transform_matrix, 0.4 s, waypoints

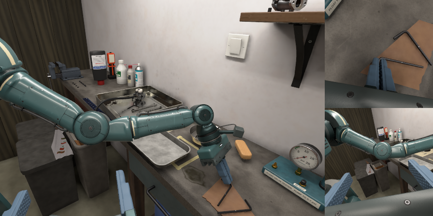R 385 -59 235, -31 95 -7, 95 31 2, 110. L 700 186 20, 42 -34 -84, -64 -77 0, 3. Camera 497 -241 445, 1 91 -42, 100 0 3
right matrix: -0.045 0.951 -0.305 0.385 0.059 0.307 0.950 -0.059 0.997 0.024 -0.070 0.235; gripper: 0.110
left matrix: 0.647 -0.639 0.416 0.700 -0.540 -0.769 -0.342 0.186 0.538 -0.004 -0.843 0.020; gripper: 0.003

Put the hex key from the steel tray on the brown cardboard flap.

right matrix: -0.045 0.951 -0.305 0.385 0.059 0.308 0.950 -0.059 0.997 0.025 -0.070 0.235
left matrix: 0.648 -0.637 0.417 0.699 -0.538 -0.771 -0.340 0.187 0.539 -0.004 -0.843 0.018; gripper: 0.000
